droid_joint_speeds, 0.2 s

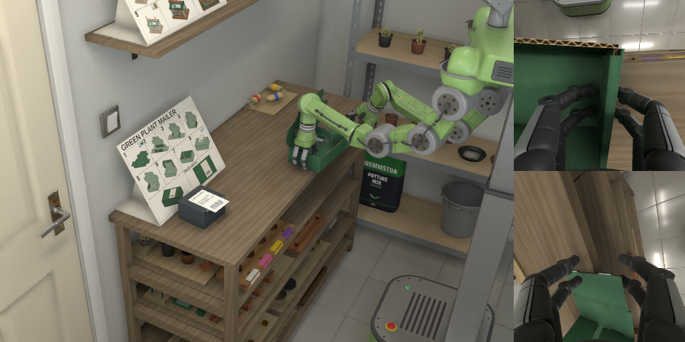R joints 6 -27 45 91 146 96 -15, 504 -261 11, 46 -13 -88, -82 31 -48, 56, tips 18 -36 146, 18 36 146, -18 36 146, -18 -36 146. L joints -14 22 29 51 134 128 51, 589 77 13, 1 1 -100, 11 99 1, 20, tips 18 22 145, 18 -13 142, -18 -15 143, -18 20 145. Torso joints 741. Base. Camera -121 1999 1306, 36 -76 -55, -90 -44 2

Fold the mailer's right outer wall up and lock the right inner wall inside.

[0.11, 0.00, 0.17, 0.11, -0.03, 0.40, 0.38, 0.56, 0.000, 0.000, 0.000, 0.000, 0.000, 0.000, 0.000, 0.000, 0.000, 0.000, 0.000, 0.000, 0.00, -0.01, 0.01, 0.01, 0.00, 0.01, -0.01, 0.58, 0.005, 0.036, 0.000, 0.000, -0.058, 0.006, 0.000, -0.053, 0.006, 0.000, 0.033, 0.002, 0.000, 0.000, 0.000, 0.00]
